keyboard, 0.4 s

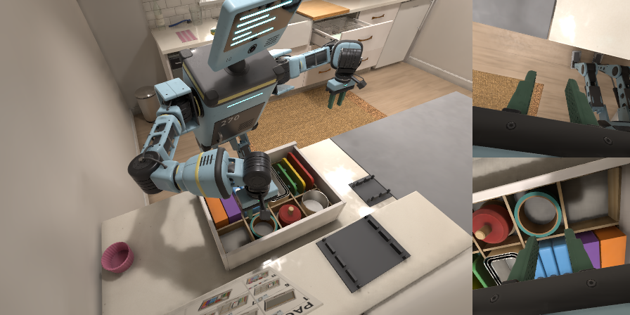R 28 639 358, 0 100 0, -92 0 -40, 36. L 413 606 872, 0 100 0, -92 0 -40, 41. Base. Camera 802, -4 73 68, 100 6 0

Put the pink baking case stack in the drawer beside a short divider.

R> a93 f10 s17
